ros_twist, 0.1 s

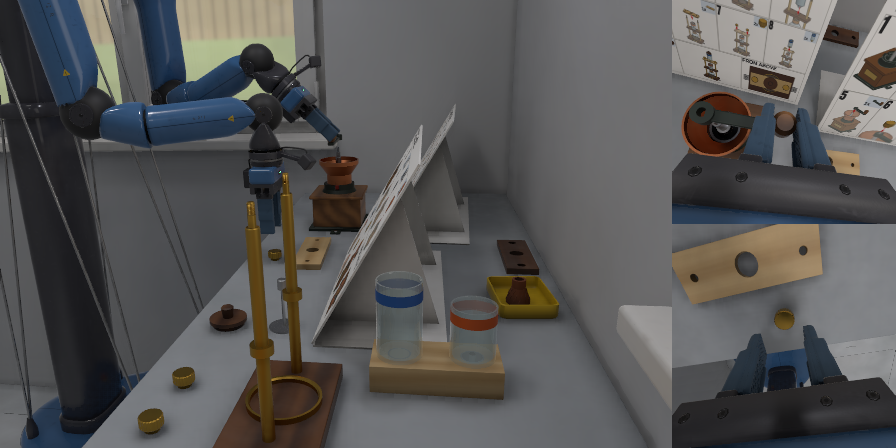R 435 -97 76, 0 0 -100, 3 -100 0, 42. L 532 82 237, 71 4 -71, 6 -100 0, 23. Base. Camera 774 -1148 397, -18 94 -28, 98 18 -3

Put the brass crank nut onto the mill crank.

right_twist: {linear: {x: 0.000, y: 0.000, z: 0.000}, angular: {x: 0.00, y: 0.00, z: 0.00}}
right_gripper: {position: 0.042}
left_twist: {linear: {x: 0.004, y: -0.001, z: -0.033}, angular: {x: 0.00, y: 0.00, z: 0.00}}
left_gripper: {position: 0.000}
cmd_vel: {linear: {x: 0.000, y: 0.000}, angular: {z: 0.00}}
